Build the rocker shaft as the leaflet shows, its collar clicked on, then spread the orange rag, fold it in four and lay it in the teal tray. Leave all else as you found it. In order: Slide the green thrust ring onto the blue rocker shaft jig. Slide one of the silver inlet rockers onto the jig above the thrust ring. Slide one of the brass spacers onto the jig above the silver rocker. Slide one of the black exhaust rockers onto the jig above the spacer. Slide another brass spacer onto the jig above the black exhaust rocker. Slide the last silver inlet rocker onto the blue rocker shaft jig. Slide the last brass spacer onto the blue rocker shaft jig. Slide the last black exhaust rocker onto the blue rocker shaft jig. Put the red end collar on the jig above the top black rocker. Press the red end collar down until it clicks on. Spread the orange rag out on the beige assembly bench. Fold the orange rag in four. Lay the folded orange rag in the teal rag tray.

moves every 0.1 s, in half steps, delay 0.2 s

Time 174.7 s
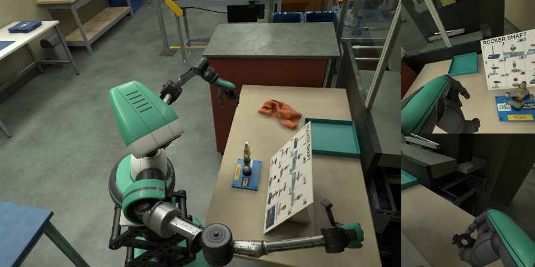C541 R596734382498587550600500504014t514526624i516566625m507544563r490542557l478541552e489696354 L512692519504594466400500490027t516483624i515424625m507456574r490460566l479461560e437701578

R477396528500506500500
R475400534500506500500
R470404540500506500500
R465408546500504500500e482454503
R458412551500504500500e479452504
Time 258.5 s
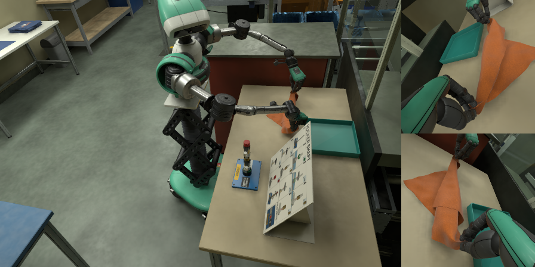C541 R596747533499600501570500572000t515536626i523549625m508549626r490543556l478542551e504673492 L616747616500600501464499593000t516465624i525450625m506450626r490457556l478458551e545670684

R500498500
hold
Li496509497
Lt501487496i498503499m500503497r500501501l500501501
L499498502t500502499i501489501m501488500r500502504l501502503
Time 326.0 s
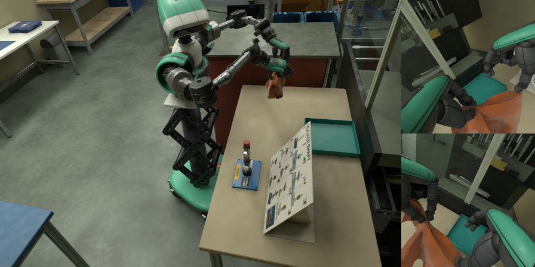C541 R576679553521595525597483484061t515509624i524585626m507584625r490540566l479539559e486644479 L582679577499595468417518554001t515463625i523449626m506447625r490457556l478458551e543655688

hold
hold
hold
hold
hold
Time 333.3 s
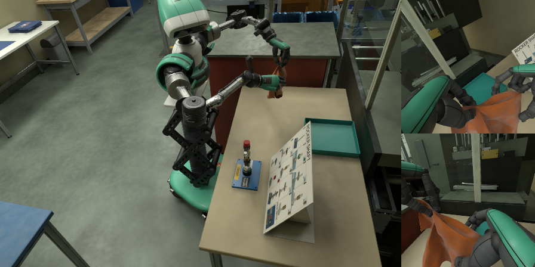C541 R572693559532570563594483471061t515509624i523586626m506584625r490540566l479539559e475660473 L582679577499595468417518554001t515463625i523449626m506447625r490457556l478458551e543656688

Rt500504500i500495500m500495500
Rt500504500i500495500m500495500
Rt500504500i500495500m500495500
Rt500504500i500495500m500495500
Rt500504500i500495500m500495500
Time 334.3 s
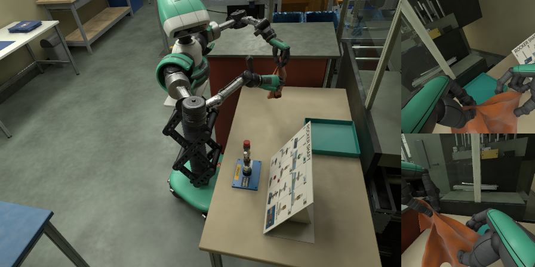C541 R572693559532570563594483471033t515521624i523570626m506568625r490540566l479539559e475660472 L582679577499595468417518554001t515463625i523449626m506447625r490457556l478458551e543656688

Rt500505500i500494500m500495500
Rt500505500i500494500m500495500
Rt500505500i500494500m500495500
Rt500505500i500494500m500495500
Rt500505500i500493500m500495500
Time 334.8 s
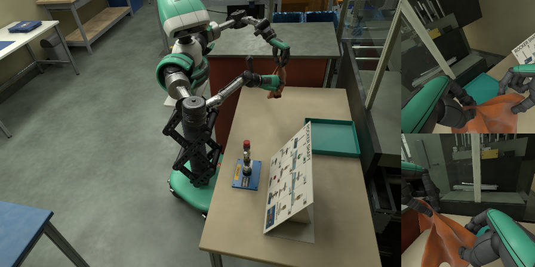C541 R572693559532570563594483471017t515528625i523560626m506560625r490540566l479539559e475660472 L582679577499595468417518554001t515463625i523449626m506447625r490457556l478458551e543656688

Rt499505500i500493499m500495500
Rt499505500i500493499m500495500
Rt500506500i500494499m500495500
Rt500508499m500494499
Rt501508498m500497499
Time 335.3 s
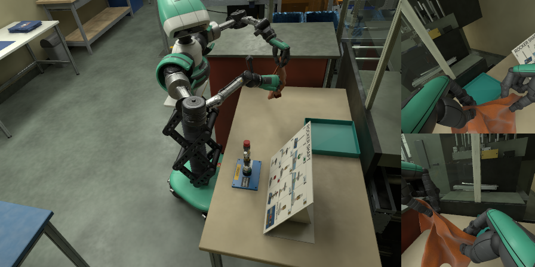C541 R572693559532570563594483471003t515534625i524551626m506552626r490540566l479539559e475660473 L582679577499595468417518554001t515463625i523449626m506447625r490457556l478458551e543656688

Rt501517495i497493497m499493496r500500498l500500498
Rt502524492i496490496m499490495r500500497
Rt502525492i496490496m499490495r500500497l501500497
Rr500500497
Rr500500497l501501497
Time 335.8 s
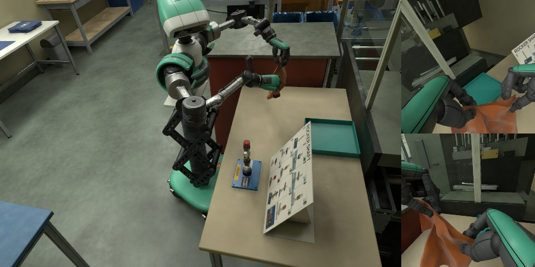C541 R572693559532570563594483471001t515533626i524548625m507550626r490540564l479539558e475660473 L582679577499595468417518554000t515463625i523449626m506447625r490457556l478458551e543656688

Rr500500497
Rr500500497l500500498
Rr500501497l500500498
hold
Rr500501498l500501498
hold
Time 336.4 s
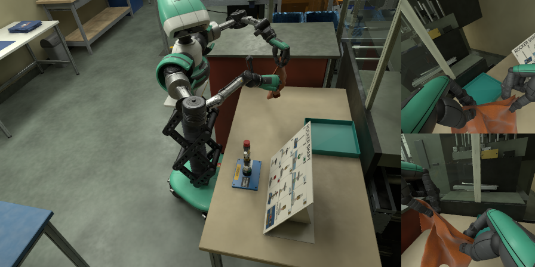C541 R572693559532570563594483471001t515534626i523549625m508550626r490541558l479540553e475660473 L582679577499595468417518554000t515463625i523449626m506447625r490457556l478458551e543656688

Rr499501499l500501499
Rl500501499
Rr500501499
Rr500502499
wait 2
R502490494487502503500 L500500500499502502500
R505478491477502507500 L502500501495506503500
R506472489470500509500 L503498503493506505500
R506470492467500509500 L502498504493506505500
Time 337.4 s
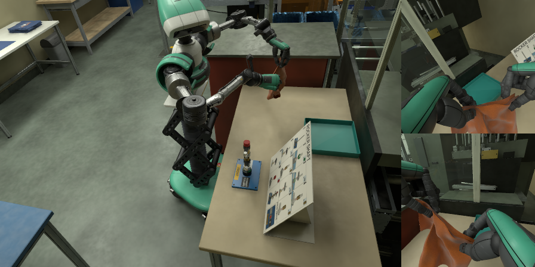C541 R572691558532574559594483471001t515534626i523549625m508550626r490543556l478541551e476659473 L582679577498594467418517554000t515463625i523449626m506447625r490457556l478458551e543656688

R509468492467500509500 L500500503493506505500
R508468493468500508500 L500502500493506505500
R509470495468500508500e532454524 L500500500493506505500
R510470498468500508500e532458524 L500500500493506505500
R510470498471502507500e531462525 L502500501495506503500
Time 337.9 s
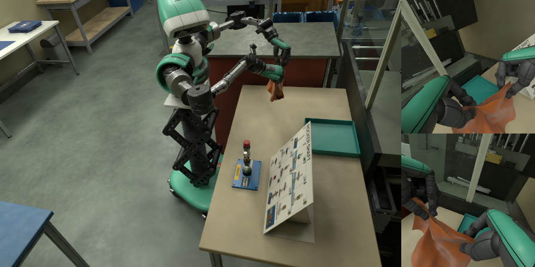C541 R574685555525590535596482476001t515534626i523549625m508550626r490543556l478541551e483650476 L583679577492592462420517558000t515463625i523449626m506447625r490457556l478458551e542658690

R507474501474502507500 L500500503495506503500
R504484501483500505500
L500500500
hold
hold
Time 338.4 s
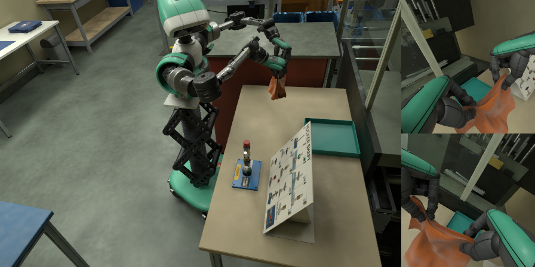C541 R576679554520597515596483479001t515534626i523549625m508550626r490543556l478541551e490641482 L583679578488590458422517561000t515463625i523449626m506447625r490457556l478458551e541659691

hold
hold
hold
hold
hold
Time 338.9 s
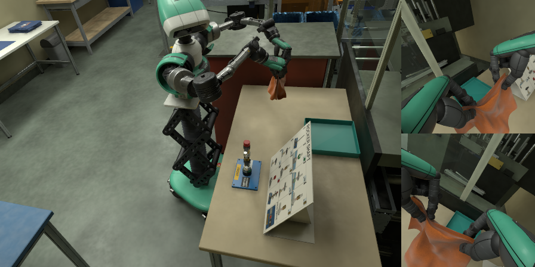C541 R575679554520597515596483479001t515534626i523549625m508550626r490543556l478541551e490641482 L583679577488590458422517561000t515463625i523449626m506447625r490457556l478458551e541659691

hold
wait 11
B501502496
B504510482
B508520464
B512528451
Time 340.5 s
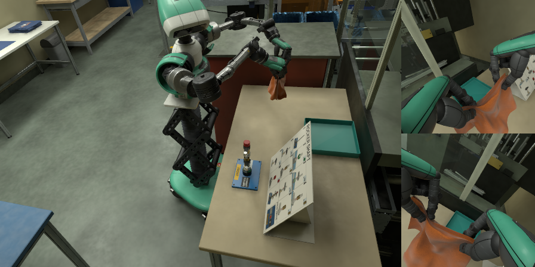C541 R575679553521597515596483478001t515534626i523549625m508550626r490543556l478541551e490641482 L583679577487590459423517561000t515463625i523449626m506447625r490457556l478458551e542659691

B513530447
B512527452
B508519465
hold
hold
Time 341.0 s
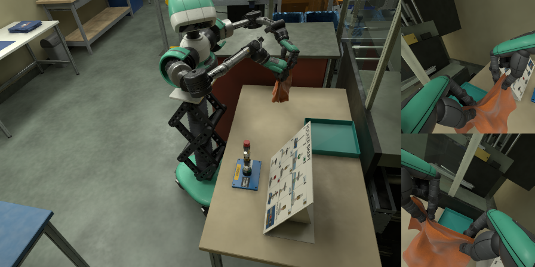C541 R577679548522597511591483463001t515534626i523549625m508550626r490543556l478541551e481641490 L589679569480590461434517573000t515463625i523449626m506447625r490457556l478458551e565659688

hold
hold
hold
hold
hold
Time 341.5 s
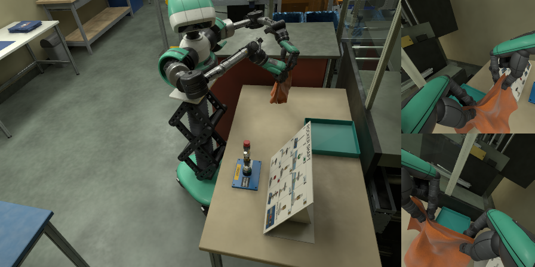C541 R575679545523597511591483461001t515534626i523549625m508550626r490543556l478541551e479641491 L587679567480590462436517574000t515463625i523449626m506447625r490457556l478458551e569659687

hold
hold
hold
hold
R503506503e505526497 L502506501e502520494
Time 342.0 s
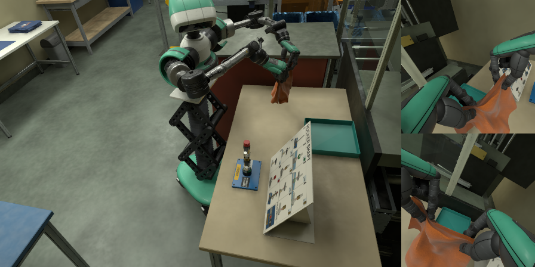C541 R576679545523597511591483461001t515534626i523549625m508550626r490543556l478541551e479641491 L587679567480590462435517574000t515463625i523449626m506447625r490457556l478458551e569659687

R502522501e515572491 L502522501e505556491
R500542500e522610489 L501540498e507584488
R501552498502500501500e523626493 L501552498e507596485
R501554498e523622498 L501554498502500501500e507596485
R500544500e520602501 L500544500e507582485
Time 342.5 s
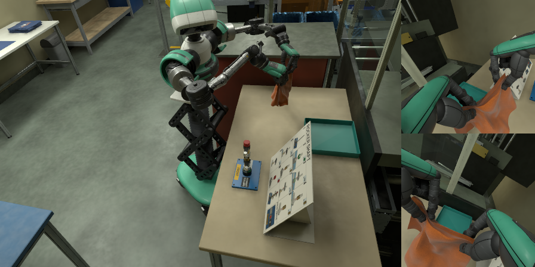C541 R576685546523597511591483461001t515534626i523549625m508550626r490543556l478541551e482654490 L588685567480590462435517574000t515463625i523449626m506447625r490457556l478458551e569669685

R499540502e520596504 L499540502e507576485
R499534502e523596506 L497532500e507576485
R497522503e528590510 L497520500e508570481
R497506500498500499500e521562512 Le504546483
Re509526508
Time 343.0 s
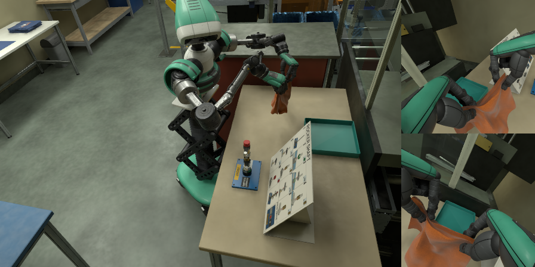C541 R576697545523597512591484461001t515534626i523549625m508550626r490543556l478541551e487682490 L588696567480590462435517574000t515463625i523449626m506447625r490457556l478458551e571691682

hold
hold
L499500502
hold
hold
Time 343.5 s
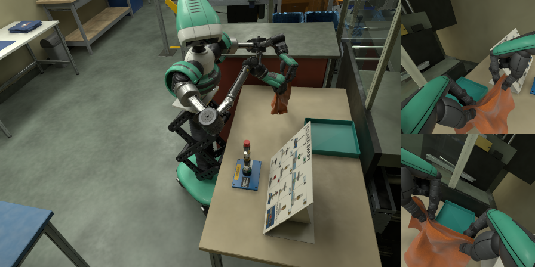C541 R576697546523597511591483461001t515534626i523549625m508550626r490543556l478541551e490690492 L587696567480590462435517574000t515463625i523449626m506447625r490457556l478458551e572697679

L500500500498500499500
hold
hold
hold
hold
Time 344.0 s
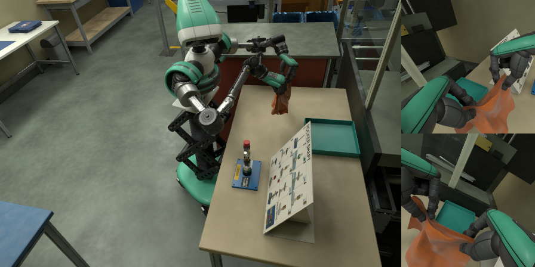C541 R576697545523597511591483461001t515534626i523549625m508550626r490543556l478541551e490690492 L588696567480590461435518574000t515463625i523449626m506447625r490457556l478458551e571697680

hold
hold
hold
hold
Le502478510
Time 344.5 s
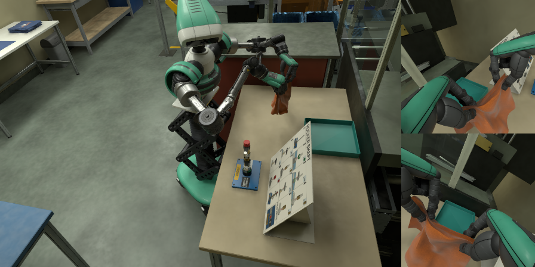C541 R576697545523597511591483461001t515534626i523549625m508550626r490543556l478541551e490690492 L588697567480590461435518574000t515463625i523449626m506447625r490457556l478458551e571697680

Le502454523
Le501442527
Le500444523
Le498446519
L500498500e496446517
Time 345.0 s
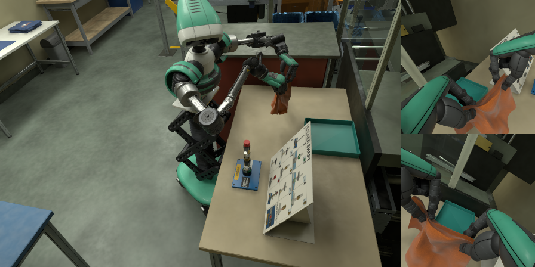C541 R576697545523597511591483461001t515534626i523549625m508550626r490543556l478541551e490690492 L588697567480590462435517574000t515463625i523449626m506447625r490457556l478458551e572689683

Le496448515
Le494450513
Le494452508
L500496500e493454505
Le493454505
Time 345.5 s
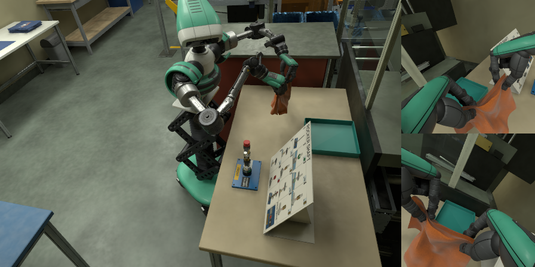C541 R576697545523597511591483461001t515534626i523549625m508550626r490543556l478541551e490690492 L588697567480590462435517574000t515463625i523449626m506447625r490457556l478458551e571676687

hold
Le497486503
hold
hold
hold
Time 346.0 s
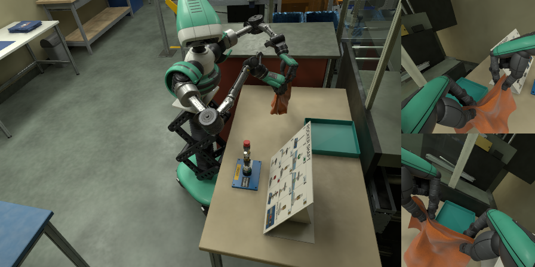C541 R576697545523597511591483461001t515534626i523549625m508550626r490543556l478541551e490690492 L588696567480590462435517574000t515463625i523449626m506447625r490457556l478458551e569667688

hold
R500498500e495476493
Re487450487
Re481434485
Re482434488
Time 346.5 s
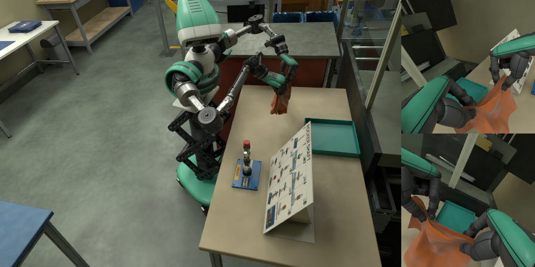C541 R576697546523597511591483461001t515534626i523549625m508550626r490543556l478541551e489688491 L588697567480590462435517574000t515463625i523449626m506447625r490457556l478458551e569666688

Re482438491
R500498500e483436496
Re481438498
Re483438502 Le502500501
Re483442505
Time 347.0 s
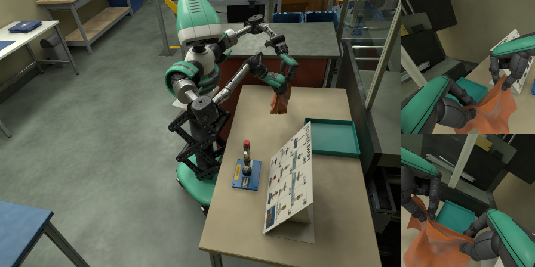C541 R576697546523597511591483461001t515534626i523549625m508550626r490543556l478541551e485672488 L588696567480590462435517574000t515463625i523449626m506447625r490457556l478458551e569667688

Re482436509
Re486442511
R500498500e486444514
R500496500e490462510
Re496484505
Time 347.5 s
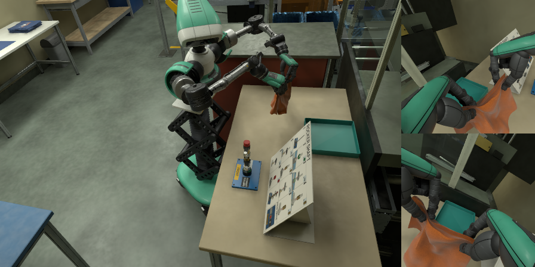C541 R576697546523597511591483461001t515534626i523549625m508550626r490543556l478541551e480656490 L588697567480590462435517574000t515463625i523449626m506447625r490457556l478458551e569667688

hold
hold
hold
hold
hold
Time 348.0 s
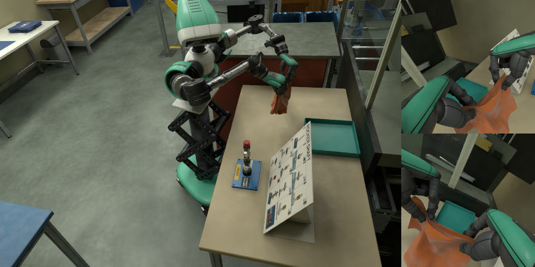C541 R576697546523597511591483461001t515534626i523549625m508550626r490543556l478541551e479651491 L588697567480590462435517574000t515463625i523449626m506447625r490457556l478458551e569667688

hold
hold
hold
hold
R524502486497498495500 L523502490495498496500
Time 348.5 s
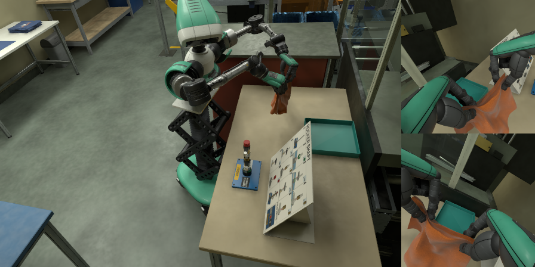C541 R576697546523597511591483462001t515534626i523549625m508550626r490543556l478541551e479651491 L588697567480590462435517574000t515463625i523449626m506447625r490457556l478458551e569667688

R550504473493496489500 L546504478491496492500
R567508465493496487500 L564508469488494490500
R574510462493496484500e525514505 L571512467487492487500e514506473
R577512462491494482500e526514506 L572512465487492487500e514506470
R576514461492494481500i497489496e528518507 L571512467487492487500e514508467
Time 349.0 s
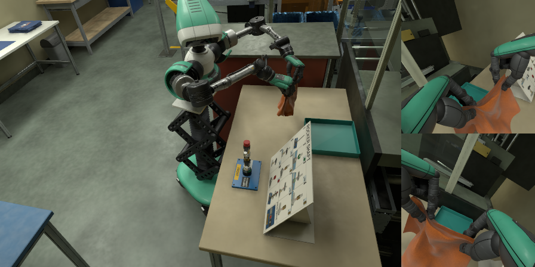C541 R587698540529595508590475464001t515534626i523549625m508550626r490543556l478541551e482653492 L598698562486588455434526571000t515463625i523449626m506447625r490457556l478458551e571668686

R576516461492496481500 L571516467486492486500
R576518461492496481500 L571518467486492486500
R576518461491494480500 L572520465486492486500
R576522461491494480500e534530509 L571522467486492486500
R574526462492496481500 L571526467487492484500
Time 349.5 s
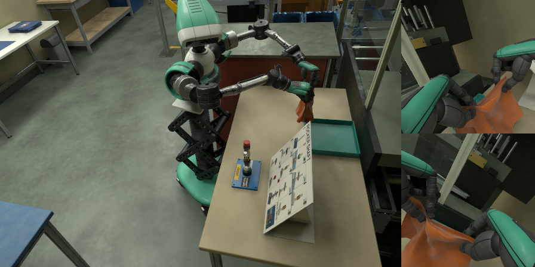C541 R608702530543590503587459471001t515534626i523550626m508550626r490543556l478541551e490658494 L617702552499583445434541563000t515463625i523449626m506447625r490457556l478458551e575671677

R573526464492496481500 L571526467487492484500
R571530463494496482500 L568530467489492486500
R571534463494496482500 L568534467490492487500
R570540464e546546532 L568540467492494491500
R569542466e550536543 L565546468
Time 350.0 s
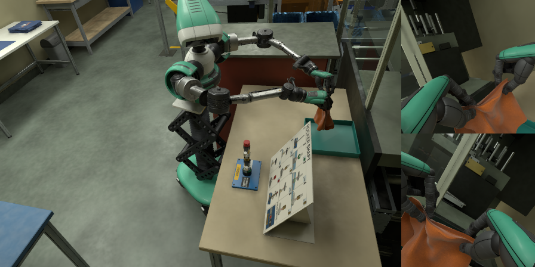C541 R628709520557582499580445478001t515534626i523550626m508550626r490543556l478541551e500668497 L635709543513576437436555554000t515463624i523449626m506447625r490457556l478458551e578680665

R566544466498500496500e554538551 L561550469
R561552469 L560548474
R549552475 L552544478
R534548481 L539536483
R519528490 L519524492e490532461
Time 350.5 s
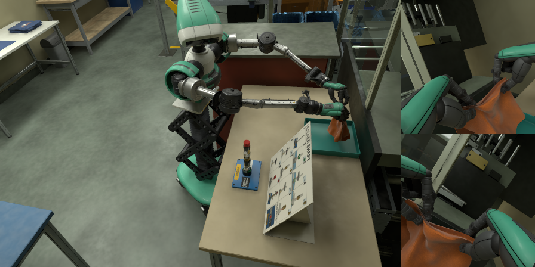C541 R645721511560580499579442480001t515534626i523550626m508550626r490543556l478541551e513678509 L651722535515574435437558551000t515463624i523449626m506447625r490457556l478458551e577677643

L507506498e496520492
L502500504498498499500e502506501
hold
L498500499
hold
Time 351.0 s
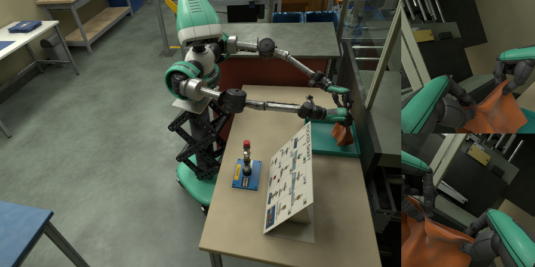C541 R649726510560580499578441479001t515534626i523550626m508550626r490543556l478541551e518684517 L655727534516574434437559550000t515463624i523449626m506447625r490457556l478458551e575681632

hold
hold
L499498502
hold
hold
